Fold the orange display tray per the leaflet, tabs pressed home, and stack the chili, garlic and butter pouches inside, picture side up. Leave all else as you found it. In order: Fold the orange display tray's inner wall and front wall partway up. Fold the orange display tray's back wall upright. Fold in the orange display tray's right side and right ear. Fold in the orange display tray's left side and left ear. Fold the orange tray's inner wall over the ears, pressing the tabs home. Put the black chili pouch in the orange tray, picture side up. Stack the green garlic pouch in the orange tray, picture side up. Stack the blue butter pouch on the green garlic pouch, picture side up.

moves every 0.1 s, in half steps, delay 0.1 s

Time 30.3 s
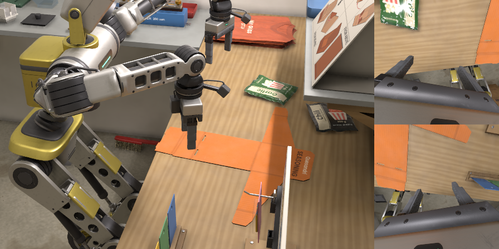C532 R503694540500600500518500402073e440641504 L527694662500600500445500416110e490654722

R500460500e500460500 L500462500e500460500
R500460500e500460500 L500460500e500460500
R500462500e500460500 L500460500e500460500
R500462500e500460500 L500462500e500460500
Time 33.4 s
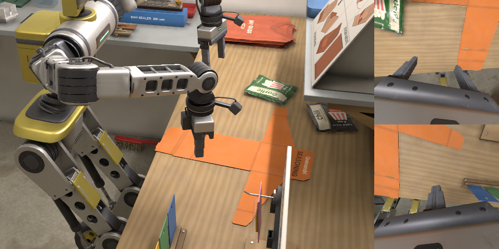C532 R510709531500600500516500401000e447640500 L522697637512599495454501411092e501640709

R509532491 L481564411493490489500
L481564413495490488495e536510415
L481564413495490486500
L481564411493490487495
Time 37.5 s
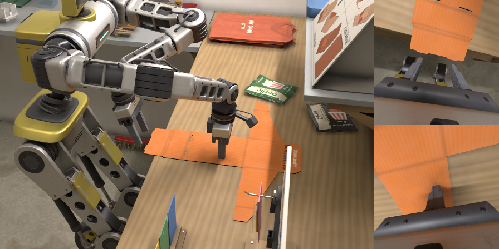C532 R528739579500600500481500402000e483652532 L468737601535593493481500402066e506663643

L520544500500502496500e498512498
L530536500500502496500
L526498498
L516454497
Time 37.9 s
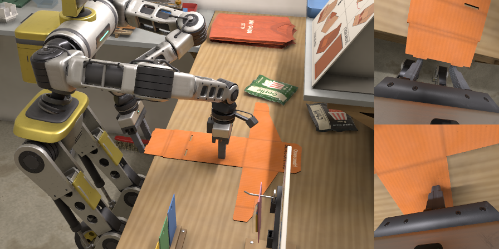C532 R528739579500600500481500402000e483652532 L472745601538592493480501402066e506664644

L518430495
L526426494
L534426493
L541430491
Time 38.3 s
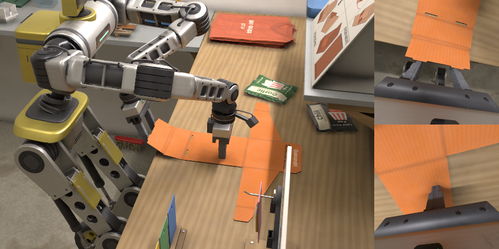C532 R528739579501600500481500402000e483652532 L477730600538592493480500402066e508655650

L549438490e507454540
L557446488e505458540
L565458487
L573470484
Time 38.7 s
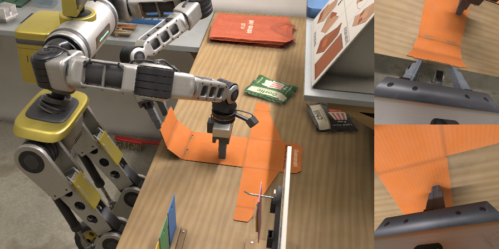C532 R528739579501600500481500402000e483652532 L488717598538592492479500402066e510646658

L577484484
L575494486
L561504489
L543508491
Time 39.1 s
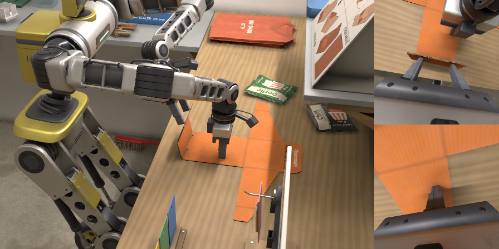C532 R528739579501600500481500402000e483652532 L503714595538592492479500402066e511646664

L522506496
L506500500
L490482507
L485462515498498498500
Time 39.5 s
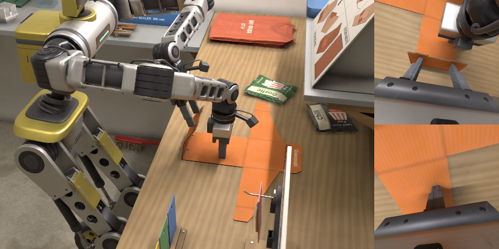C532 R528739579501600500481500402000e483652532 L507715594538592492479500402066e511646665

L498450530494498502500
R498504498 L521448542489500507497
R498486496 L552466544477500516500e497504617
R499464488500500502510 L573488538466500523500e490532631
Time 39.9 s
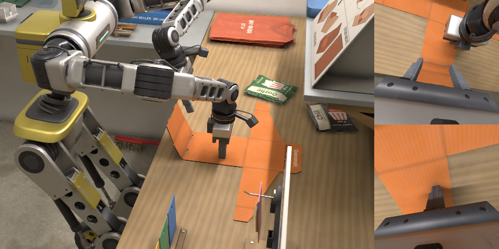C532 R528738579500600500481500402000e482651532 L509704601535593486480493402063e510643681

R506450471500490500508 L585500538462498525500e482550626
R511452455500474500508 L589502539460498525500e474556606
R514470443500456500500 L591502537460500525500e471554589
R515488433500444500511 L593502539460500523496
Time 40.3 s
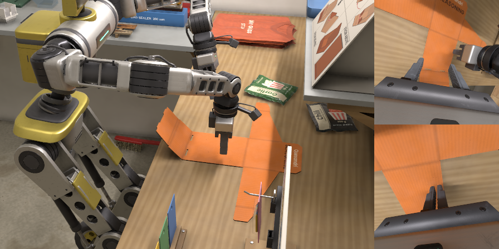C532 R529729572500600500495500400017e478647526 L527704610517590459485462409063e505655705

R516498429500438500500 L593500541460498523500
R518500426500436500511 L589498539462498523500
R518502426500436500500 L573498532469500518500
R516500425500436500511 L552498522477500514500
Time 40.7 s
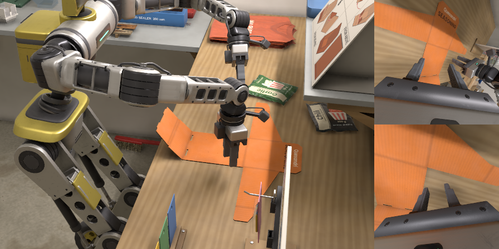C532 R533728556500600500540500408038e474650519 L547703618502576435496435424059e502665711

R516500425500434500500 L527498510487500507500
R516500427500434500511
R516500427498436500500
R518500428500436498512
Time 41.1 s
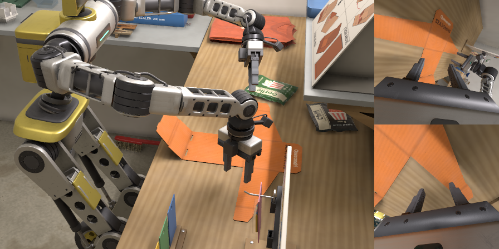C532 R536728540500600500578500438060e471653515 L552703620498570429499429430059e502667711

R517504434500434500500e496508496
R514508445500440500500
R509520461498462500500
R504534476 L500500500
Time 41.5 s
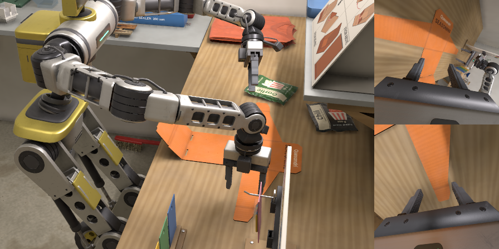C532 R540729526500600501597500477072e471656515 L552703620499570429499429430059e502667711

R503526488
hold
R500498500500500498500
hold
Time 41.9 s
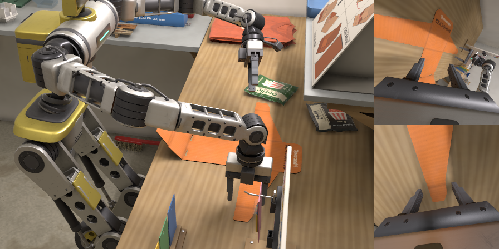C532 R540733524500600500598500480072e471658515 L552703620499571429499429430059e502667711

R500500500
R502504500500500500497
R502518500
R502532502500500500497
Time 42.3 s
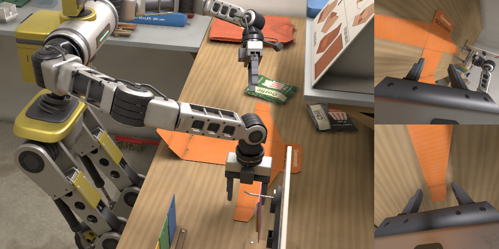C532 R540734524500600500598500480069e472659515 L552703620499570429499429430059e502667711

R500530500500500500497
R500516500500500500497
R500506500500500500497
R500502500500500500497
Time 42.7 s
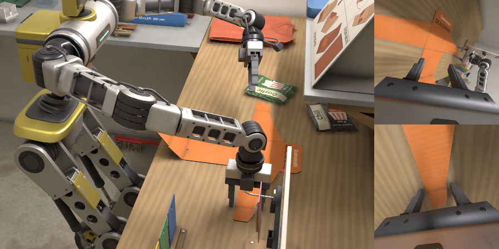C532 R540739524500600500598500480063e472661516 L552703620499571429499429429059e502667711

hold
R500500500500500500497
hold
R500500500500500500497
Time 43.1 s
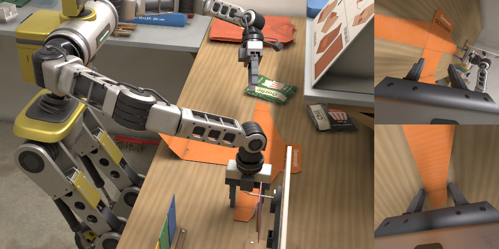C532 R540739524500600500598500480059e472661516 L552703620499571429499429430059e502667711

hold
R500500500500500500497
hold
R500500500500500500497
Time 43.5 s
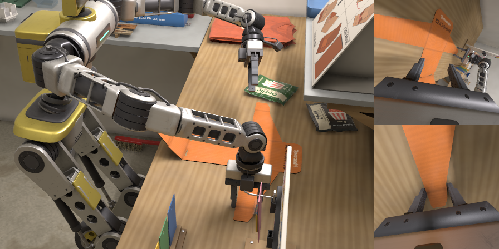C532 R540739524500600500598500480053e472661516 L552703620499571429499429430059e502667711

hold
R500500500500500500497
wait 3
R486496503
R470490506498500498500
